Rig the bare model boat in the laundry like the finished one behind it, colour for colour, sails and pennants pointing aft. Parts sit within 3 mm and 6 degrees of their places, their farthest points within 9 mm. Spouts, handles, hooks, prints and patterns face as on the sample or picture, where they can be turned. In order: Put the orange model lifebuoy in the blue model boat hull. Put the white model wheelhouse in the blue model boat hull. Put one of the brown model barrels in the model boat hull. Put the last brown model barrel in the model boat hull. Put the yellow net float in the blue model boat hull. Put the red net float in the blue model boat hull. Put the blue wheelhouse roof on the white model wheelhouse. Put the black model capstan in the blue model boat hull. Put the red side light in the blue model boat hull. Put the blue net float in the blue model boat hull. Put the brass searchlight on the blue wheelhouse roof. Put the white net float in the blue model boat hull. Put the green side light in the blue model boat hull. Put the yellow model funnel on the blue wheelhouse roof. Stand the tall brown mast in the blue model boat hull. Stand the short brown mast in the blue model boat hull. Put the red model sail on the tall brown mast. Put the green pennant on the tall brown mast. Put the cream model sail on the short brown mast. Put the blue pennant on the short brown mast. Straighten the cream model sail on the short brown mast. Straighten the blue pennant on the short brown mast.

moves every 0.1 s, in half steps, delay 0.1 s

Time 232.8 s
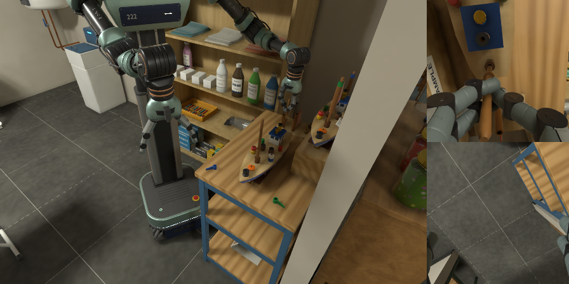C538 R463609388500600500593500538126t500425646i512574647m488574647e422569454 L578642492498600504433496574000t500502644i512494645m488495645e543576561

hold
hold
hold
L497498502
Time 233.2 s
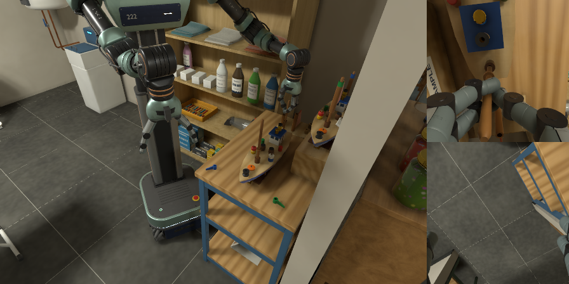C538 R463609388500600500593500538126t500425646i512574647m488574647e422569454 L578643492498600504433496574000t500502644i512494645m488495645e543577561

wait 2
L497496500503500500500
hold
L497502500
L497510502
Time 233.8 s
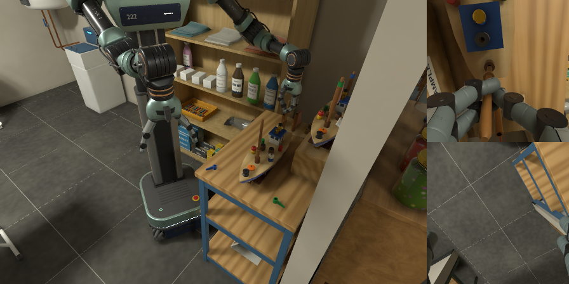C538 R463609388500600500593500538126t500425646i512574647m488574647e422569454 L578643492497600505433494574000t500502644i512494645m488495645e542578560

L498518501501500502500
L498528501502500503500
L498534501506500505500
L497538500508500507500
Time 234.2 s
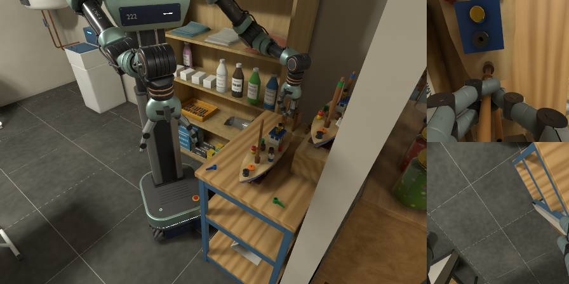C538 R463608388500600500593500538126t500425646i512574647m488574647e422569454 L578649492495600507433492574000t500502644i512494645m488495645e541580557

L499534498508500507500i500503499
L497528500
L497520502501500502500
L498518504
